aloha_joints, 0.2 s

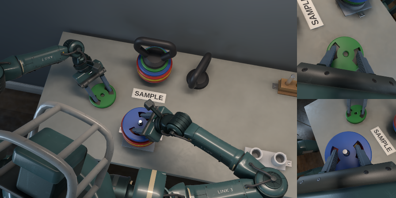R joints 81 73 -96 136 -94 43 -15, 339 -133 116, 17 62 -77, 96 -27 0, 49. L joints 78 25 -101 69 -52 71 -97, 459 43 25, -41 -51 -76, -79 62 0, 56. Torso joints 390. Base. Camera -74 -231 1335, 38 7 -92, 19 -98 1
[1.358, 0.432, -1.761, 1.206, -0.900, 1.236, -1.689, 0.51, 1.407, 1.273, -1.683, 2.380, -1.637, 0.743, -0.254, 0.44, 0.390, 0.000, 0.000, 0.000]

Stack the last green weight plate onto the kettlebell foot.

[1.339, 0.422, -1.761, 1.184, -0.906, 1.230, -1.706, 0.51, 1.385, 1.271, -1.696, 2.370, -1.660, 0.722, -0.261, 0.35, 0.391, 0.000, 0.000, 0.000]
